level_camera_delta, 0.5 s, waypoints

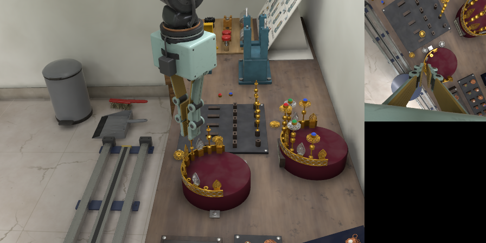R -28 583 813, 0 100 0, 72 0 -69, 10. Camera 730, -5 57 82, 100 8 0

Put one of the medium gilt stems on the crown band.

R500517500500500500490
